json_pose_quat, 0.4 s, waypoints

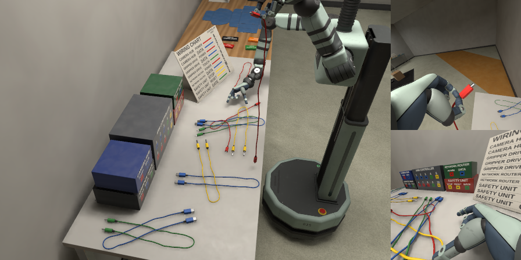R 483 22 839, -6 82 -57, 100 8 0, 61, tips 13 -11 103, 13 89 104, 5 37 62, -8 34 56. L 403 480 1476, 39 36 -85, 67 -74 0, 0, tips 14 -30 91, 16 -43 92, 5 -37 53, -8 -36 47. Base. Camera 381 1477 1867, 17 -74 -65, -98 -21 -1
{"right": {"position": [0.483, 0.022, 0.839], "rotation": [0.338, -0.603, -0.651, -0.314], "gripper": 0.061, "thumb": [0.013, -0.011, 0.103], "index": [0.013, 0.089, 0.104], "middle": [0.005, 0.037, 0.062], "ring": [-0.008, 0.034, 0.056]}, "left": {"position": [0.403, 0.480, 1.476], "rotation": [0.100, -0.897, -0.346, -0.255], "gripper": 0.000, "thumb": [0.014, -0.030, 0.091], "index": [0.016, -0.043, 0.092], "middle": [0.005, -0.037, 0.053], "ring": [-0.008, -0.036, 0.047]}, "base": [0.000, 0.000, 0.000]}

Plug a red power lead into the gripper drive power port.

{"right": {"thumb": [0.013, -0.010, 0.103], "index": [0.013, 0.089, 0.103], "middle": [0.006, 0.036, 0.063]}, "left": {"position": [0.403, 0.481, 1.476], "rotation": [0.099, -0.897, -0.346, -0.255], "thumb": [0.015, -0.035, 0.088], "index": [0.017, -0.038, 0.089], "ring": [-0.008, -0.036, 0.048]}}
